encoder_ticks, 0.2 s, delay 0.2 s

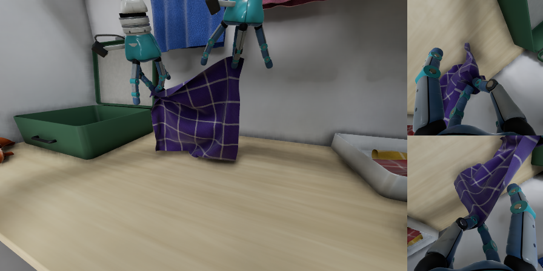R joints 116 34 -92 75 -78 73 -116, 569 -42 1081, 36 7 -93, 93 -1 36, 0, tips 0 1 123, 75 0 122, 0 8 126, -83 0 119. L joints 104 51 -88 87 -88 71 133, 587 175 1023, 36 -2 -93, 24 97 7, 0, tips 0 3 122, 75 0 122, 0 -10 122, -83 0 119. Torso joints 405. Base. Head 4 20. Camera 170 6 1037, 94 7 -34, 7 -100 0
3370,2440,1006,2905,1161,2874,731,0,0,1,123,75,0,122,0,8,126,-83,0,119,3226,2628,1041,3034,1045,2860,3565,0,0,3,122,75,0,122,0,-10,122,-83,0,119,405,0,0,2048,2094,2275

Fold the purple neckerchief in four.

3381,2405,1019,2796,1150,2872,673,1,0,29,98,75,0,122,0,-36,84,-85,0,117,3242,2628,1055,2984,1038,2857,3534,0,0,-23,100,75,0,122,0,26,90,-84,0,118,405,0,0,2048,2094,2274
